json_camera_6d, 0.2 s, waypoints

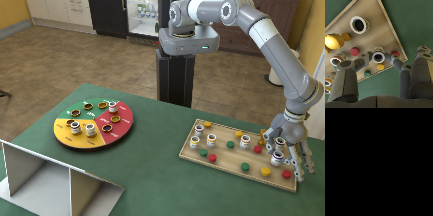R 419 168 943, 1 80 61, 53 51 -68, 27, tips 0 -27 176, 30 110 169, 0 23 178, -30 111 168. Base. Camera 769, -1 -80 -60
{"arm": {"position": [0.419, 0.168, 0.943], "rotation": [0.851, -0.323, 0.415, 0.526, 0.512, -0.679], "gripper": 0.027, "thumb": [0.000, -0.027, 0.176], "index": [0.030, 0.110, 0.169], "middle": [0.000, 0.023, 0.178], "ring": [-0.030, 0.111, 0.168]}, "base": [0.000, 0.000, 0.000]}

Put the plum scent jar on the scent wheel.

{"arm": {"position": [0.399, 0.141, 0.930], "rotation": [0.848, -0.321, 0.421, 0.529, 0.511, -0.677], "gripper": 0.013, "thumb": [0.000, -0.011, 0.170], "index": [0.030, 0.108, 0.169], "middle": [0.000, 0.000, 0.168], "ring": [-0.030, 0.104, 0.172]}, "base": [0.000, 0.000, 0.000]}
